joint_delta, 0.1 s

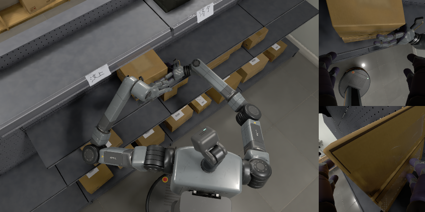R joints 71 5 -74 58 135 -52 36, 676 312 428, -16 95 -26, 93 6 -35, 151, tips 22 -104 166, 22 104 166, -22 104 166, -22 -104 166. L joints -3 62 30 132 -103 101 -29, 481 304 537, 45 -13 -88, 44 -83 35, 151, tips 22 100 168, 22 -100 169, -22 -100 169, -22 100 169. Torso joints 722. Camera -255 185 1919, 43 5 -90, 14 -99 1

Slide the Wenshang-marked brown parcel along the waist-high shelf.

R496500494523496516511500t500500499i500498501m500497502r500500499 L465453550494480507482500t500500500i500500500m500500500r500500500
